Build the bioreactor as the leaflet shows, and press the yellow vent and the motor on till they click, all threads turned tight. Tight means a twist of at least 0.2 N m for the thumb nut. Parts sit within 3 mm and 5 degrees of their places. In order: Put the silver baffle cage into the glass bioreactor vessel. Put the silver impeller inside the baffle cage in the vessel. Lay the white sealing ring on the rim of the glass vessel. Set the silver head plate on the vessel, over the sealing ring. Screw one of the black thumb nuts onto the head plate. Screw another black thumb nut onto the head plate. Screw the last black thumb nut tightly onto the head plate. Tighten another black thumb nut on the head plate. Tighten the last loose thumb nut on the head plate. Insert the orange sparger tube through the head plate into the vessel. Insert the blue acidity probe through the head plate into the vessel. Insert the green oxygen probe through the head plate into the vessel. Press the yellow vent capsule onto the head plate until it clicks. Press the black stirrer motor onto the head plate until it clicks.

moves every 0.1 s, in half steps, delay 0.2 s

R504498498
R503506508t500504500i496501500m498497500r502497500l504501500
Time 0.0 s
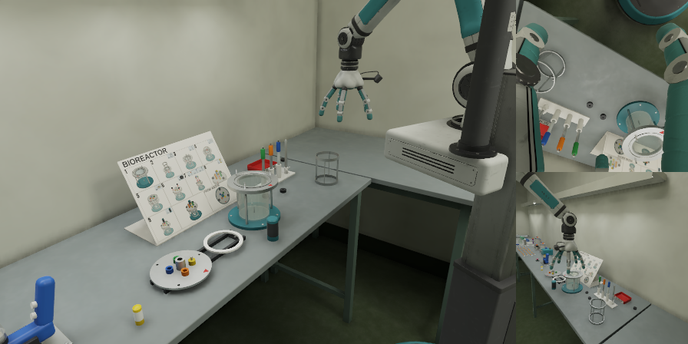C522 R577576578500600500410500456158t500410647i585472647m553573647r447573647l415472647e623455508

R504520522t500507500i493502500m496494500r504494500l507502500
R504538541500502500500t500510500i491503500m494492500r506492500l509503500
R502552557500504500500t500510500i491503500m494492500r506492500l509503500
R503562569t500509500i490503500m494492500r506492500l510503500
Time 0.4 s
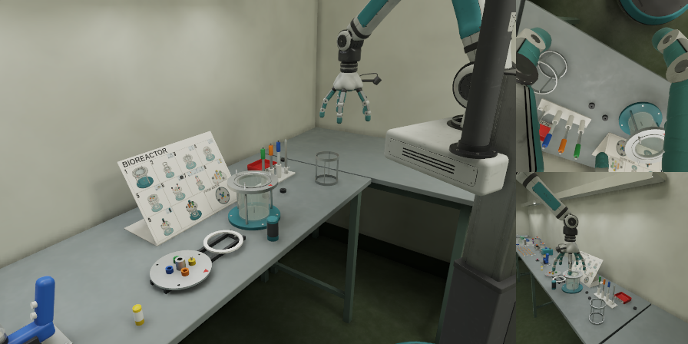C522 R577580581500600500410500457152t500416647i580474647m550568647r450568647l420474647e622456511

R504570577502504502500t500506500i490504500m494491500r506491500l510504500
R506574581t500505500i496501500m498497500r502497500l504501500
R504574583502504500500t500505500i496501500m498497500r502497500l504501500
R504572579502504500500t500501500i493502500m496494500r504494500l507502500
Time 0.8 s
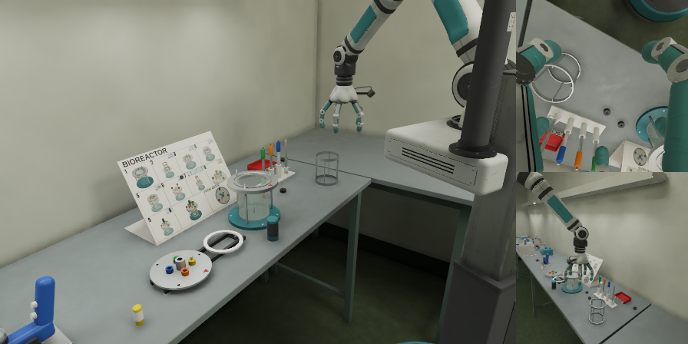C522 R578594597500600499409500459128t500427647i568478647m542558647r458558647l432478647e616465526

R505568573t500517500i469510497m480473497r520473497l531510497
R503558565502504500500t500498500i500500499m500500499r500500499l500500499
R502550557t500499500i507498500m504506500r496506500l493498500
R503540545t500499499i510497500m506509500r494509500l490497500
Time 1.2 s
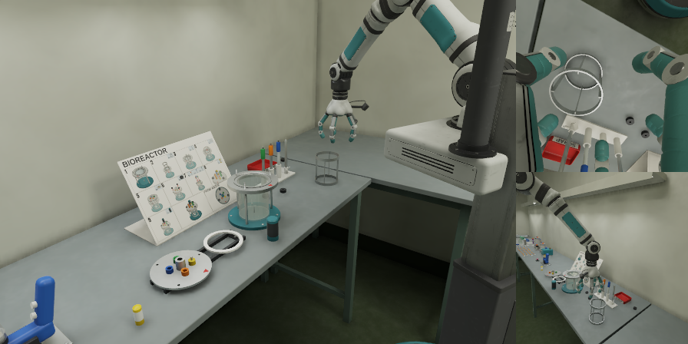C522 R578610614500600499408500461098t500437647i551483646m532543647r468543647l449483647e611479542

R504530535502502502500t500501499i505499500m503504500r497504500l495499500
R502518522t500499500i503499500m502503500r498503500l497499500
Rt500497500m502503500r498503500
hold
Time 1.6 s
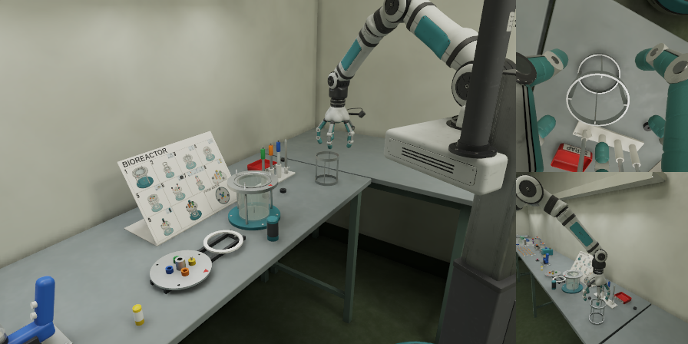C522 R578619624500600500407500463116t500434647i563480647m539553647r461553647l437480647e610491551

hold
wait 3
R504496498
hold
hold
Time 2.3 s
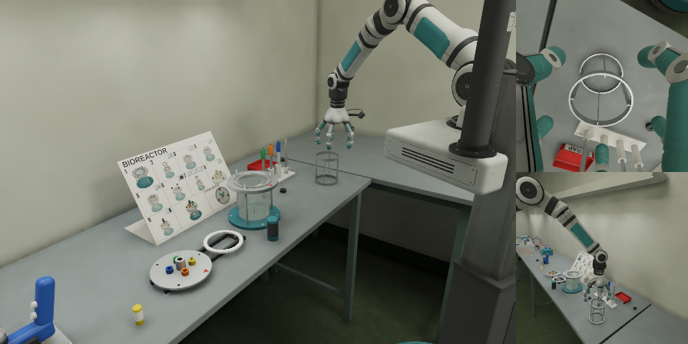C522 R578619624500600500407500463120t500432647i564479647m540555647r460555647l436479647e610491551

hold
R492514501500494500500t500503500i499500500m499499500r501499500l501500500
R479532504500488500500t500506500i497501500m498497500r502497500l503501500
R471542507500484500500t500514500i484505500m490486500r510486500l516505500
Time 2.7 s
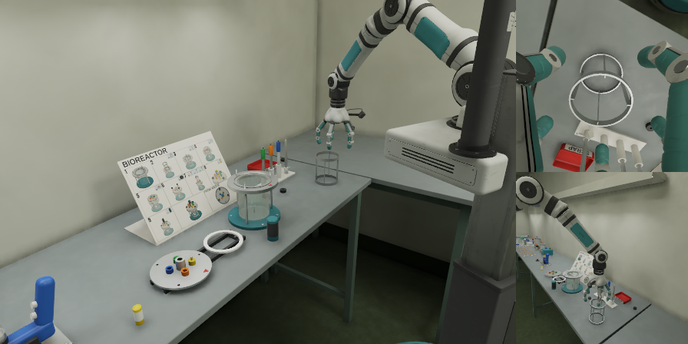C522 R578619624500600500407500463120t500432647i564479647m540555647r460555647l436479647e610491551

R471542509500484500500t500501500i499501500m499499500r501499500l501501500
R479536506500488500500t500505499i490503499m494491499r506491499l510503499
R488530503500492500500t500494500i506498500m504505500r496505500l494498500
R494524501
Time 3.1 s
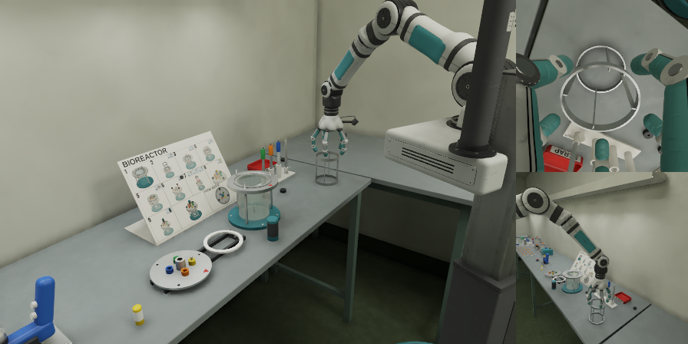C522 R572628626500600500412500453104t500440647i557482647m535548647r465548647l443482647e606499554

R498520500i507498500r496506500l493498500
R500512500
hold
hold
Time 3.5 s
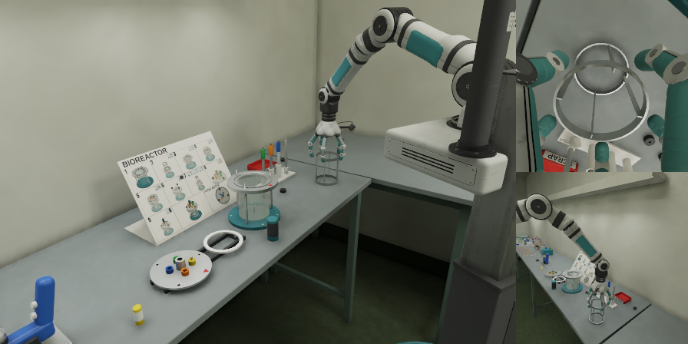C522 R570633626500600499413500450112t500436647i561480647m538552647r462552647l439480647e604504556

hold
Rt500504500i497501500m498498500r502497500l503501500
Rt500505500i496501500m498497500r503496500l504501500
Ri496501500l504501500
Ri496501500m498497500r503496500l504501500
Rt500502500i496502500m498497500r503496500l504502500
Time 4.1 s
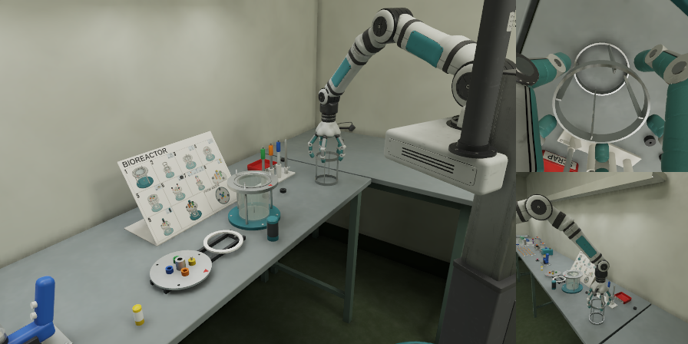C522 R570634626500600500413500450107t500439647i559481647m536550647r464550647l441481647e604505556

Rt500504500i495502500m497496500r503496500l504502500
Ri495502500r503496500l505502500
Rt500504500i495501500m497496500r500499500l505501500
Rt500499500i500499500m497496500l500499500
Rt500504499i494502499m497495499r504495499l505501499
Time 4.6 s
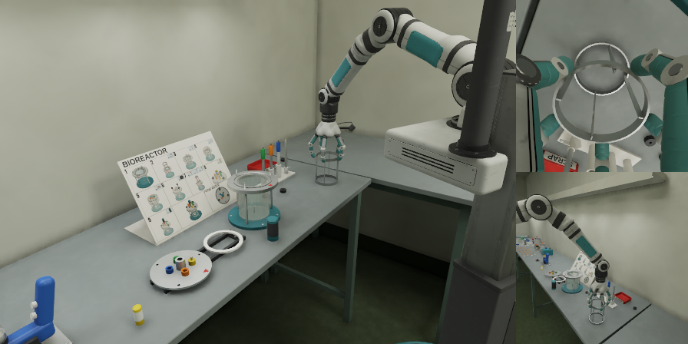C522 R570634626500600500413500450098t500443647i554482647m533546647r467546647l446483647e604505556

Rt500509498i488504498m493491498r508489498l512504498
Rt500513498i483506497m490487497r511485497l517506497
R504490498
R502478498
R502458500m491487498
R502438498
R502420498
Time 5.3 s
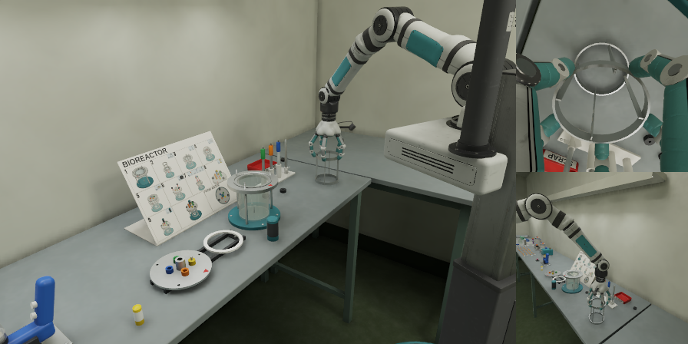C522 R570632626500600500413500450095t500444646i553483646m532545647r468544646l447483646e604503556

R502408498
R502400500
R504398498
R504400498500500500500
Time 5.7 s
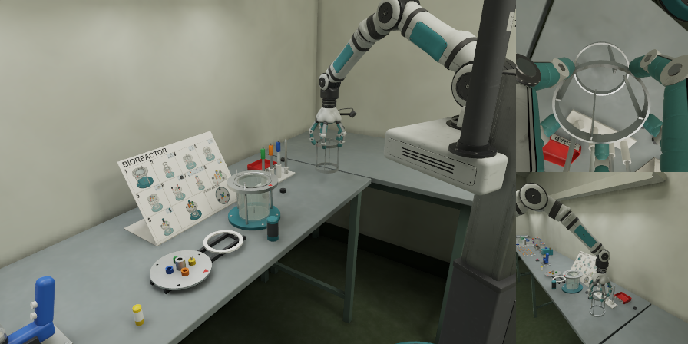C522 R570616626500600500413500450095t500444646i553483646m532545647r468544646l447483646e606494551

R502404498
R502414500
R502426500
R502442500
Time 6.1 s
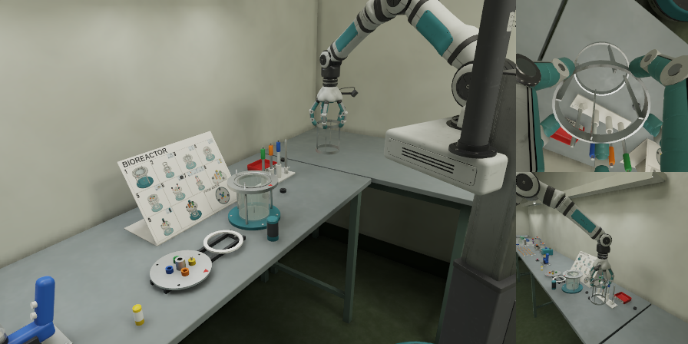C522 R570595626500600500413500450095t500444646i553483646m532545647r468544646l447483646e609484545

R502456498
R502472498
R502486498
hold
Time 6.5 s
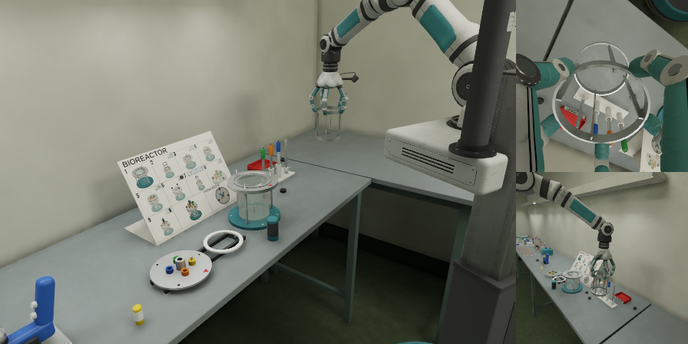C522 R570583626500600500413500450095t500444646i553483646m532545647r468544646l447483646e611479542

Rm492486498
hold
B502500502
B507499507
B514498513
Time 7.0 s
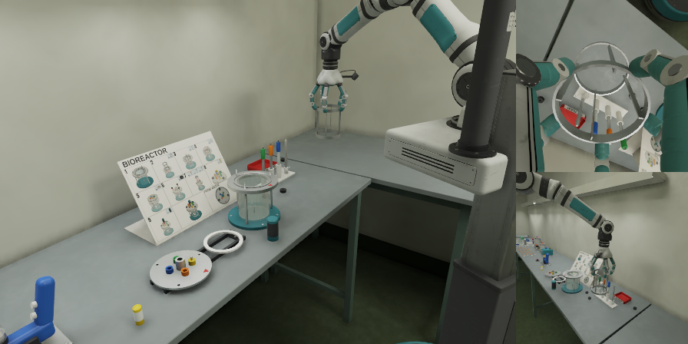C522 R570581626500600500413500450095t500444646i553482646m533545647r468544646l447483646e611479541

B521497521
B528496528
B534496533
B538495538
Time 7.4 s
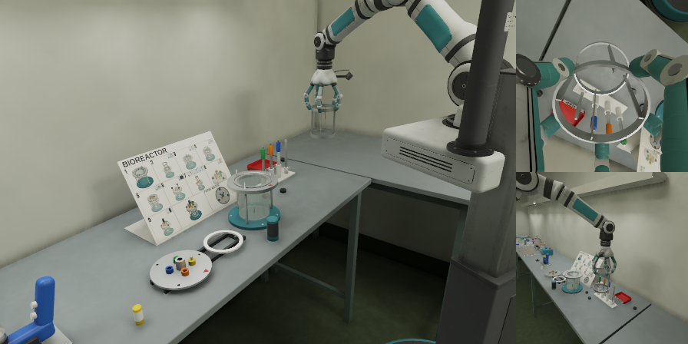C522 R560581629500600500416500446095t500444646i553482646m533545647r468545646l447483646e604479548

B542495542
B545495546
B548495547
B548495548
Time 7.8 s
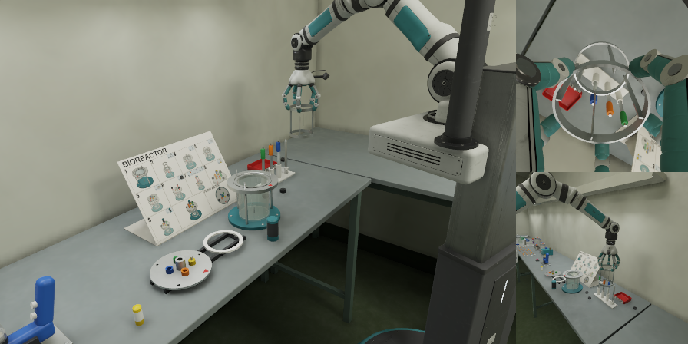C522 R540581633500600500422500438095t500444646i553482646m533545647r468545646l447483646e593479556

B547495548
B546495546
B543495543
B539495539
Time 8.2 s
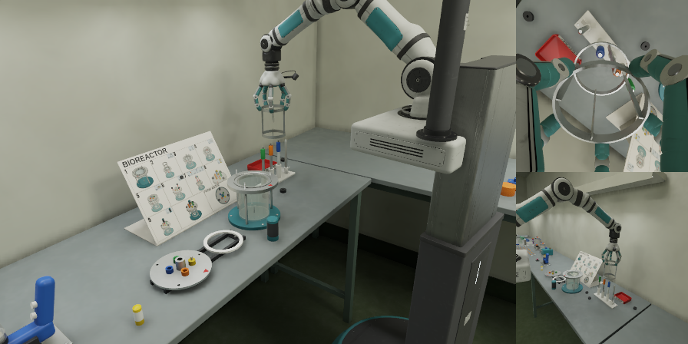C522 R509582636500600500431500427095t500444646i553482646m533545647r468545646l447483646e573479566

B534495535
B529496529
B522497522
B515498515
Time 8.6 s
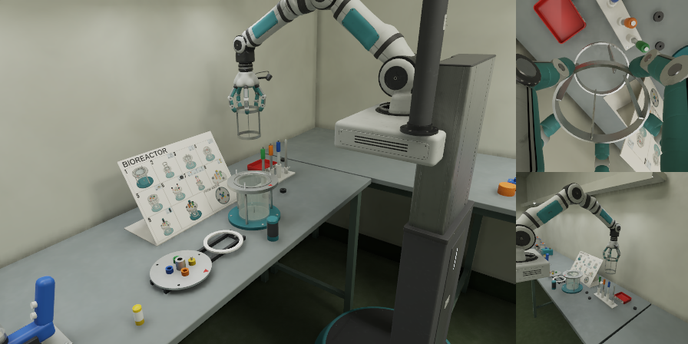C522 R484581634500600500441500420095t500444646i553482646m533545647r468545646l447483646e556479573

B508499509
hold
hold
hold
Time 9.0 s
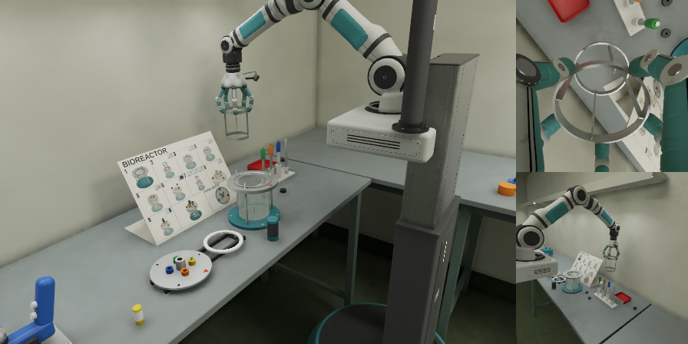C522 R474581633500600500445500417095t500444646i553482646m533545647r468545646l447483646e549478575

hold
hold
R505498488500504500500
R511498471500508500500
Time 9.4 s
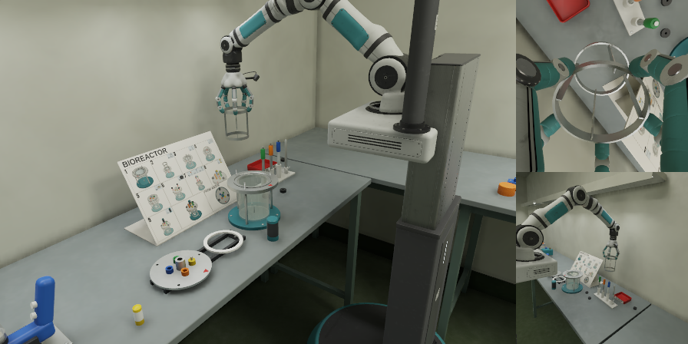C522 R474581632500600500445500417095t500444646i553482646m533545647r468545646l447483646e549479575

R515500447500512500500
R519502428500518500500
R524504408500524500500
R527506396500528500500
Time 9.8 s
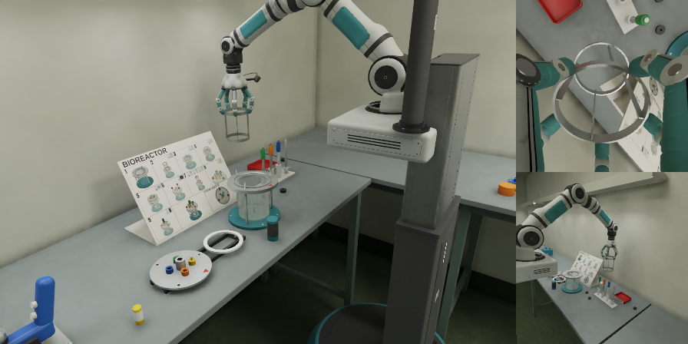C522 R475582627500600500440500420095t500444646i553482646m533545647r468544646l447483646e550475572

R527508392500530500500
R529508392498528500500
R529506392498528500500
R527506392500530500500i484507498r509486498
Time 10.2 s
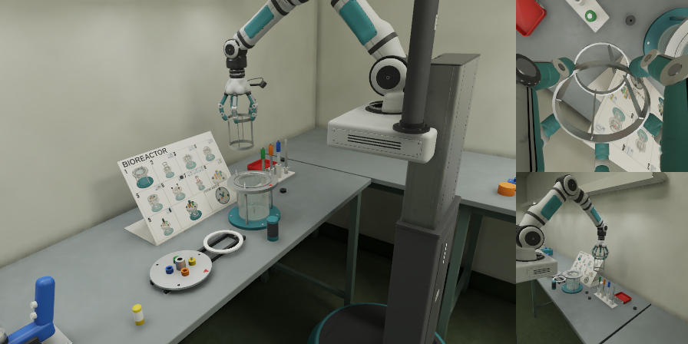C522 R480584605500600501425501434095t500444646i553482646m533545647r468544646l447483646e555467562

R527506390500530500500
R529506392498528500500
R527506396498526500500
R526506404498526500500
